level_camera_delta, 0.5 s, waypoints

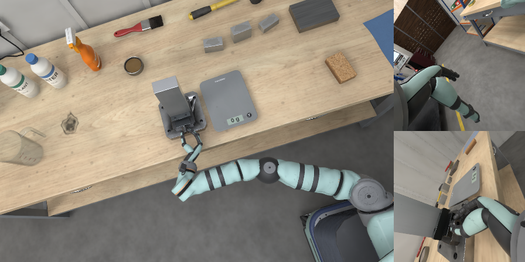R -189 1042 313, -46 -9 88, 79 41 45, 13, tips 11 26 104, 17 50 104, 3 54 105. L 139 968 -211, 0 100 0, 96 0 27, 81, tips 13 10 103, 18 -89 104, 3 -90 105. Camera 1105, -14 95 29, 99 14 0

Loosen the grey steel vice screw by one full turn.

R497502499519500435487t497517494i500493498m501491497 L499500500
